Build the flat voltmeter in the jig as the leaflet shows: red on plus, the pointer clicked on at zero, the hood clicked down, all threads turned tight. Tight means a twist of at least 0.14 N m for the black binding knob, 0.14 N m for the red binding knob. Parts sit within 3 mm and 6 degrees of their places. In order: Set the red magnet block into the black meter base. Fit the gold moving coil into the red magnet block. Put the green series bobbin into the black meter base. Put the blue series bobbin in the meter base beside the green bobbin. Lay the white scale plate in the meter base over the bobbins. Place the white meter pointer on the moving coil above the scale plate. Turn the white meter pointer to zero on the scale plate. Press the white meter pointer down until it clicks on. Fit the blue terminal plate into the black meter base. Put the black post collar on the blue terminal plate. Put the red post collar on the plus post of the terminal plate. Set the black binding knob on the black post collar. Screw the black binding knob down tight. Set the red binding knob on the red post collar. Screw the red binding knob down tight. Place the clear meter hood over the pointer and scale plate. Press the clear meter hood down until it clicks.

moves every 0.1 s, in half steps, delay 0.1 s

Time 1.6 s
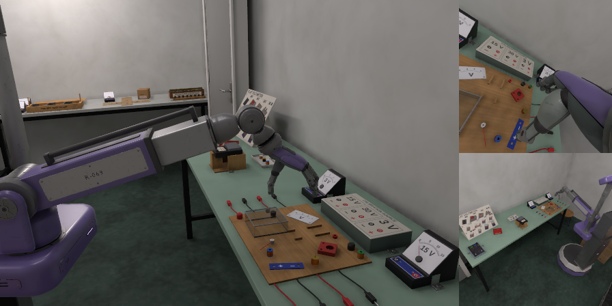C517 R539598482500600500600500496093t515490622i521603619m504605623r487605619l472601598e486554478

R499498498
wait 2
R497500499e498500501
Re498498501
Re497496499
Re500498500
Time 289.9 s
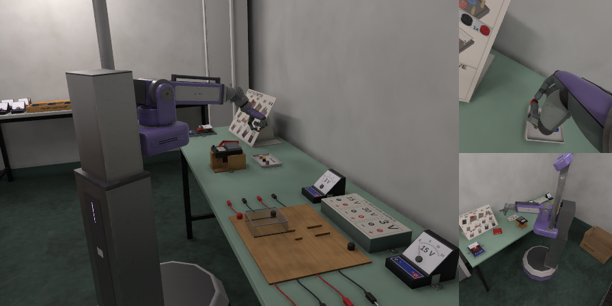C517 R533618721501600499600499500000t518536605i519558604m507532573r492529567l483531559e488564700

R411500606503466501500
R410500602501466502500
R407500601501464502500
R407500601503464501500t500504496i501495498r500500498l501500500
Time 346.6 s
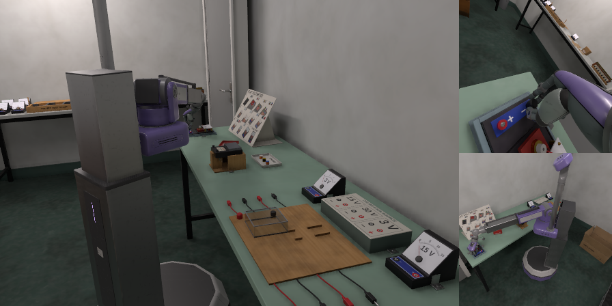C517 R435637837501600501429501571015t516531622i524561623m506562623r491531578l482532570e452582795

R501498497499530503500t500509497i499498500m500497499r500499498l501500499
R500498496500560500500t501514495i499495499m500494498r500499496l502499496
R498496496500584500500t501512496
R498496496500596500500t502512496i499493498m500493497r500499496l502499496
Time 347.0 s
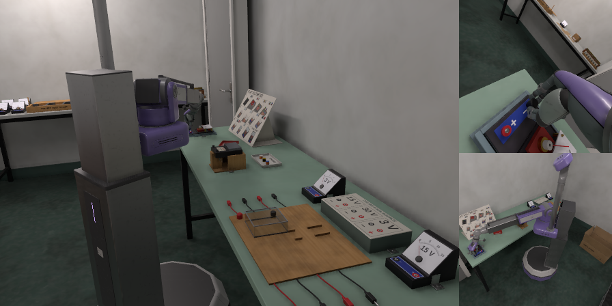C517 R435637837500600499460501591013t514534621i524561623m506562623r491531575l483531567e446582788

R497496499500598500500t502513496r500499496l501499496
R497496499501600497500m500493497r500499496l501499496
R497496499501600497500r500499496l501500496
R497496499501602497500r500499496l501500497
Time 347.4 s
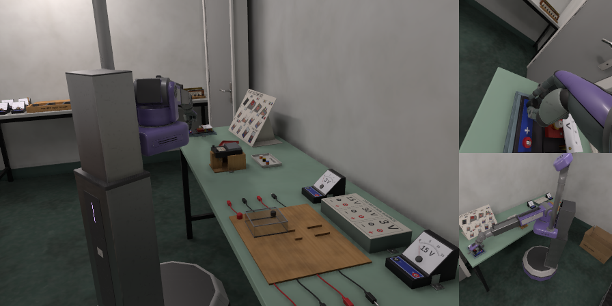C517 R434637837499600499528501596012t514534622i524561622m506561623r492529571l484530562e430581784

R497496499501600497500t503513496r500499496l501500497
R500496500501596497500r500499496l500500498
R500494500501576497500t502506498i499497500m500496499r500500499l500501500
R500494500499550498500t500500499i500499500m500499500r500501502l500500502
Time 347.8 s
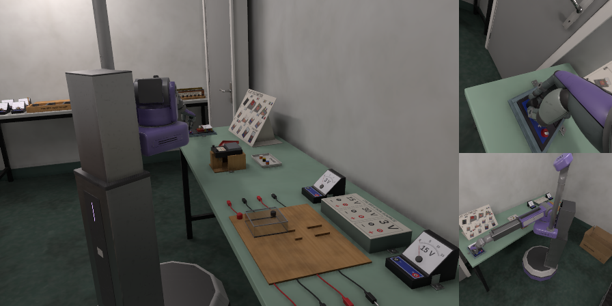C517 R434637837499600500580500560013t514534622i524561623m506562623r492528568l483530558e416582792

R499496498t500499500i500501500m500501500
R499496498499498498500
R501496497500470500500t501500500i500501500m500501500
R501498497500438500500t500499500i500501500
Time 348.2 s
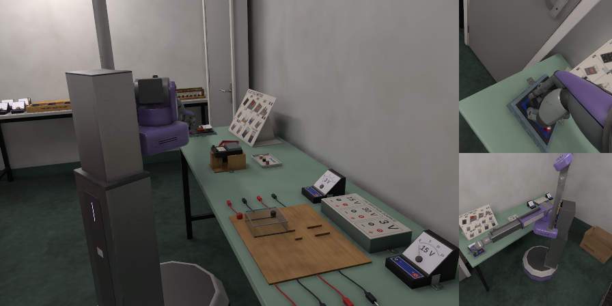C517 R434637837500600499581500559016t514532622i525563623m506564623r492529570l483530560e415582793

R500498496500416500500t500497499i500504499m500503499
R500498496500404500500t499497499i500503499m500504499
R503496497501400502500t500498500
R504496498501400502500t500498500i500501500m500501500r500500502l500500503
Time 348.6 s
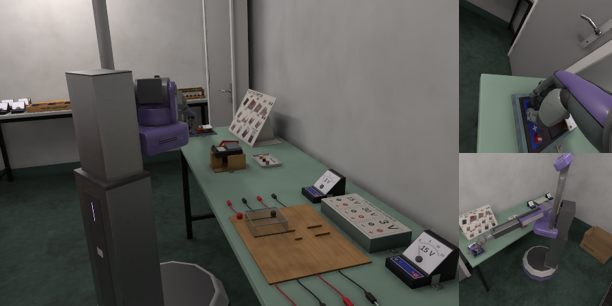C517 R434637836501600498529501596022t514529621i525566622m506568622r492529570l483530560e429581784

R502496499503402501500t501499501r500501503l499501505
R503496501503400501500i499501501r500501503
R503496501501400502500t501503500m500498500r499502506l499502508
R503496501502404504500t501505500i499497500m500496500
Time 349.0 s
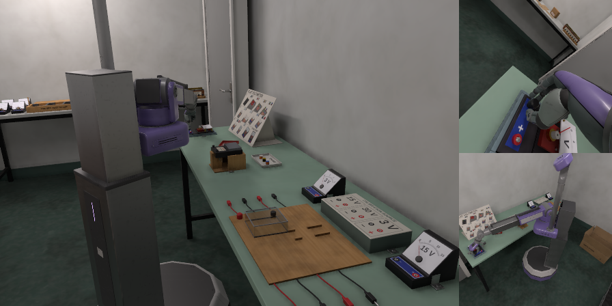C517 R435637837502600499461501592023t515529622i524567623m506567623r492531575l482531566e445582788

R502496499502422504500t500505500i500495500m500496500
R501496497499450503500t500504500i500495500m500496500l500501502
R501496497498476501500t500499500i500496499m500496500
Ri500496499m500501500
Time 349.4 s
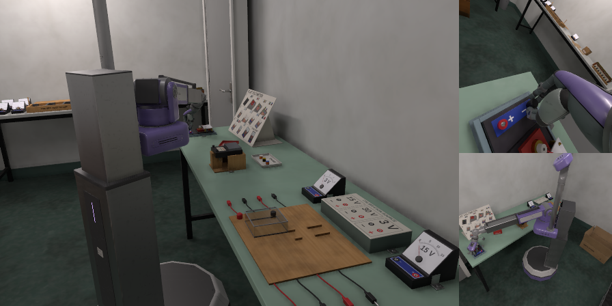C517 R435637837501600500428501570016t515532622i524562623m506563623r491532579l482532570e453582795

Rt500505498i500499500m500499499r500499498
R499496498501498502500t501511496i499496499m500496498r501499496l501500497
Rl502499496
R499496498500500500500t500508498i499496499m500497499r500499496
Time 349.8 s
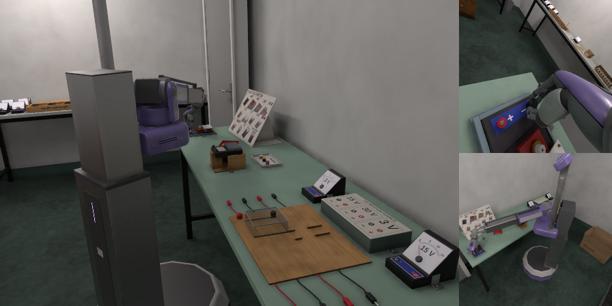C517 R435637837500600500427500569014t516533621i524562623m506562622r492531576l482532568e453582796

R499496498500502500500t500509498i499496499m500496499r500499496l501499496
R499496498500508500500r500499496l501499496
R499496498500520500500r500499496l501499496
R498496496500546500500r500499496l501500496
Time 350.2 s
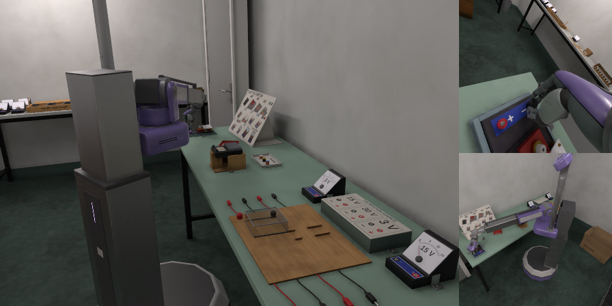C517 R435637837500600500432500573014t515533622i523561622m506562623r492530572l483530563e452582794

R498496496500574500500t501509497r500499496l501500497
R500496496500590500500
R499496498502596499500t502511496i499495499m500495498r500499496l500500498
R499496498501600497500t503512496i499494499m499494498r500499496
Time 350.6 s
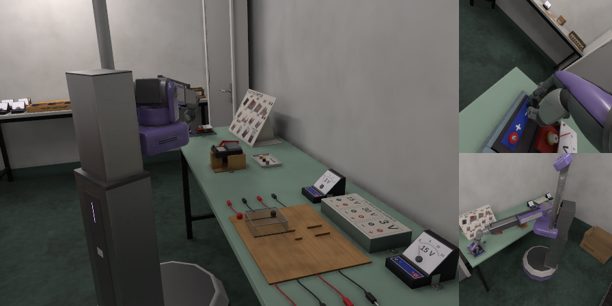C517 R435637837500600499484501599014t514533622i523561622m506563623r492529569l484530559e440582785

R497496499501600497500r500500496l500501498
R497496499501602497500m500493497r500500497
R499496498501600497500r500500497
R499496498501598497500
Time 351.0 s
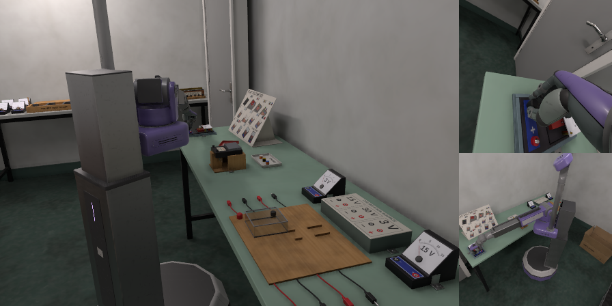C517 R434637837500600499552501586013t514534622i523561623m506562623r492528565l483531557e423581786

R499496498501590497500t502509497i499496499m500495498
R499496498499566498500t501503499i500499500m500498500r500501500
R499496498499536498500t500499500i500501500m499500500r500500501
R501496497500508500500m499500500
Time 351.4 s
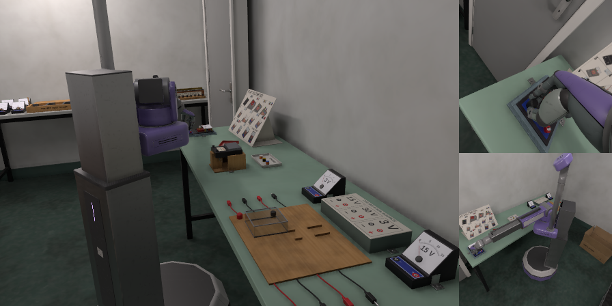C517 R434637837500600500585500553015t514532622i524562623m506564623r492529565l483531557e414582794

R501498497500486500500t500499500i500501500m500501499
R501498497498454501500i500501500
R501498497500426500500t500497500i500503500m500503500
R501496497500410500500t500496500i500504500m500504500
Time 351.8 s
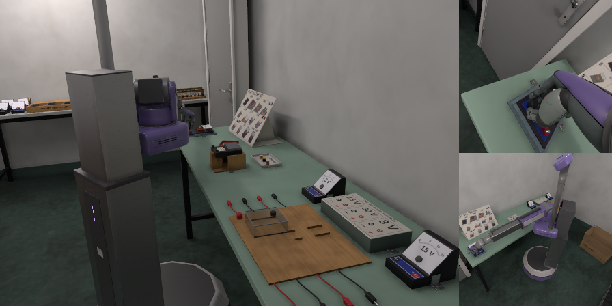C517 R434637837500600499567501575018t514531622i524564623m506565622r492528566l483531557e419582789

R503496497500402500500m500503500l500500501
R503496497501400502500t501498500m500501500r500500503l499501504
R504496498503400501500m500499500r500500505l499500506
R504496498503400501500r499502508l499500510
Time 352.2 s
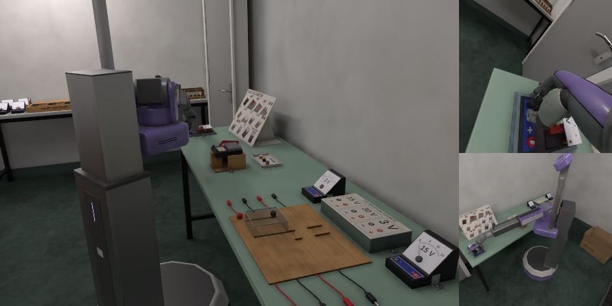C517 R434637836501600499503501600024t515528622i524567623m506568623r492528569l482532560e435581784

R504496500501400502500t500502500i500498500r499503509l500501510
R503496501501402502500t500505500i500495500m500496500
R500496500502410504500l500501504
R499496498502436504500t500505500i500495499m500496500
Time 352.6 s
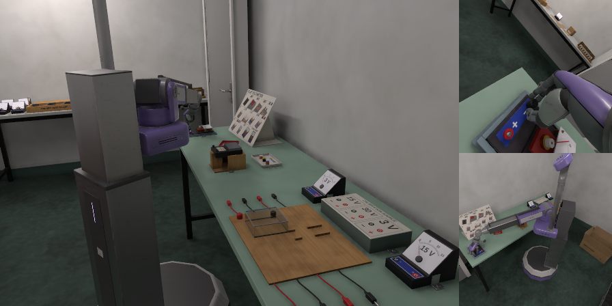C517 R435637837502600500440501580018t515531622i524563623m506564623r491531578l482532570e450582792

R502496499499466503500t500499500i500495499m500496500
R502496499498492501500m500496500
R501496497500514500500t500502499i500502500m501500500
R498498496500546500500t500509497i499501500m500499499r500500498l501500499
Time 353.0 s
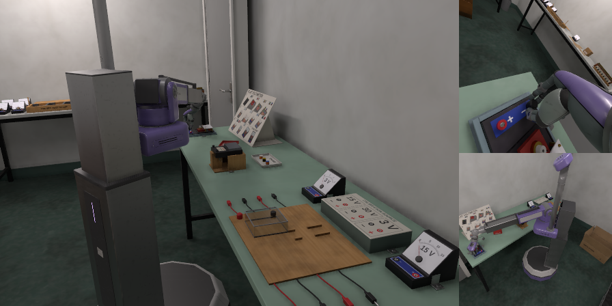C517 R435637837501600500432501573016t515530622i524561622m506562623r491531578l482532570e452582794

R498498496500574500500t501514496i499498500m500497498r500499496l501499496
R498498496500590500500t501512497m499495498l502499496
R498496496502598499500t503511497i499496499m499494498r500499496l502499496
R497496499502600499500t503511496i499495498m499493497r500499496l502500496
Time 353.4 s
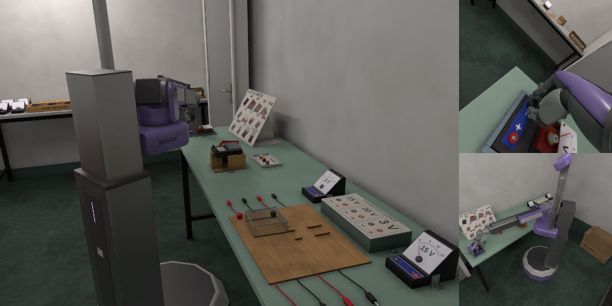C517 R435637836500600499485501599013t514534622i524562623m506563623r492530575l483531566e440582785

R497496499502600499500t503511496i499494498m500492497r500499496l501499496
R497496499502600499500t503512496r500499496l501499496
R497496499501600497500i499494499r500499496l500499496
R498494501501598497500r500499496
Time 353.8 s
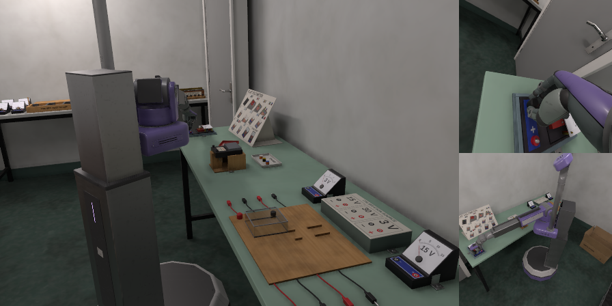C517 R434637836499600499552501585013t515534621i524562622m506562622r492529570l484530561e424582786

R498494501501588497500t502509497i499495499m500495498
R500496500499564498500t501503499i500498499m500498499r500500501l500500501
R500496500499536498500t500500499i500501500m500501500r500501502l500500502
R499494498499508498500t500499500
